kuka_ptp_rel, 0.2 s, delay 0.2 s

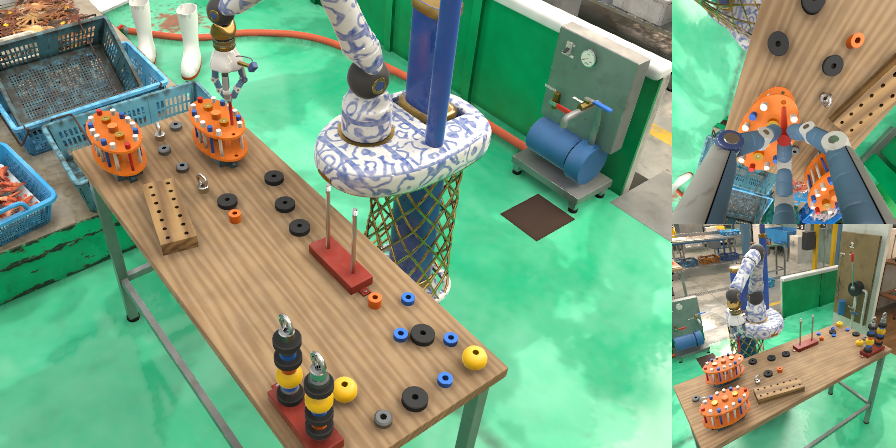R joints 3 17 -49 115 16 54 -54, 335 -272 262, 1 0 -100, 100 -9 1, 9, tips 0 -12 145, 11 6 146, -11 7 146. Torso joints 578. Base. Camera 1098 1300 1326, -44 -60 -67, -82 58 1

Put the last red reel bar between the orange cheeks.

PTP_REL {A1 0.94, A2 2.19, A3 0.71, A4 0.64, A5 1.77, A6 -1.47, A7 -1.45}
GRIP(21.9)
